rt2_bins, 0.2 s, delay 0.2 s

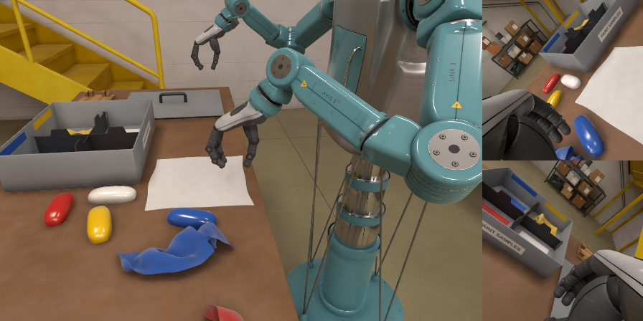R 470 -355 242, 0 0 -100, 99 -17 0, 28, tips 15 26 124, 21 68 125, 4 68 125. L 409 211 172, 0 0 -100, -97 25 0, 36, tips 15 -21 124, 21 -72 125, 4 -72 125. Base. Camera 446 831 510, -7 -88 -48, -100 8 0

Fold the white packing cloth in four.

0 129 140 123 128 128 131 118 128 128 128 128 128 128 128 128 128 132 122 125 128 128 132 116 128 128 128 128 128 128 128 128 128 128 128 128
